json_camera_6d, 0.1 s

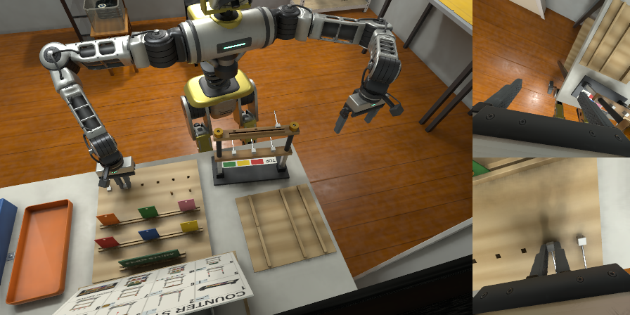R -398 97 967, -1 63 77, -98 16 -15, 13. L 376 -108 868, -3 56 82, -92 31 -24, 110. Base. Camera 898, 3 -56 -83
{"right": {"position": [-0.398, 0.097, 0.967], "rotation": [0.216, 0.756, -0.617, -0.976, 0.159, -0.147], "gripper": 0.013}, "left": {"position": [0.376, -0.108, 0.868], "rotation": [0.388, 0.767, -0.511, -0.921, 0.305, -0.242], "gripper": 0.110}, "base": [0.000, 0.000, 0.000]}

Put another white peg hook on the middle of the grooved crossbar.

{"right": {"position": [-0.398, 0.094, 0.964], "rotation": [0.216, 0.757, -0.617, -0.976, 0.158, -0.147], "gripper": 0.000}, "left": {"position": [0.376, -0.108, 0.868], "rotation": [0.388, 0.767, -0.511, -0.921, 0.305, -0.242], "gripper": 0.110}, "base": [0.000, 0.000, 0.000]}
